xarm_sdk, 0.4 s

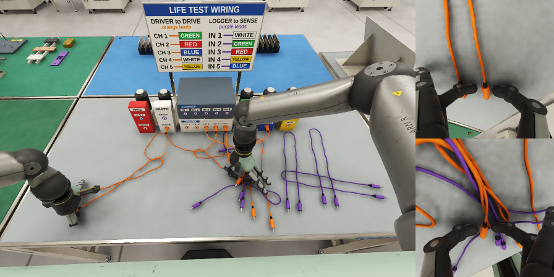R 436 -140 8, -26 -3 -97, -48 -86 16, 20, tips 0 -20 129, 23 103 129, 0 18 130, -23 102 129. L 343 463 3, 2 24 -97, -93 -34 -10, 23, tips 0 21 129, 23 -99 132, 0 -20 130, -23 -102 129. Base. Head -2 53. Camera 129 0 697, 60 -2 -80, -3 -100 0
right.set_servo_cartesian([436.1, -140.5, 8.4, 170.6, 12.0, -31.2])
right.set_gripper_position(133)
right.move_thumb(0.0, -19.6, 128.8)
right.move_index(23.0, 102.8, 128.9)
right.move_middle(0.0, 17.9, 130.4)
right.move_ring(-23.0, 102.3, 129.2)
left.set_servo_cartesian([343.2, 462.5, 3.0, -174.0, 12.5, -68.6])
left.set_gripper_position(157)
left.move_thumb(0.0, 21.5, 128.8)
left.move_index(23.0, -99.2, 132.2)
left.move_middle(0.0, -19.6, 130.5)
left.move_ring(-23.0, -102.4, 128.9)
base.move(0.0, 0.0, 0.0)
head.move(-1.9, 53.1)

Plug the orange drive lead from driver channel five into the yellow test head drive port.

right.set_servo_cartesian([436.1, -140.5, 7.0, 170.6, 12.0, -31.2])
right.set_gripper_position(117)
right.move_thumb(0.0, -17.7, 128.8)
right.move_index(23.0, 102.7, 129.0)
right.move_middle(0.0, 15.9, 130.4)
right.move_ring(-23.0, 102.2, 129.2)
left.set_servo_cartesian([343.0, 462.3, 2.0, -173.9, 12.4, -68.6])
left.set_gripper_position(143)
left.move_thumb(0.0, 20.1, 129.4)
left.move_index(23.0, -102.2, 129.2)
left.move_middle(0.0, -17.6, 130.5)
left.move_ring(-23.0, -102.0, 129.6)
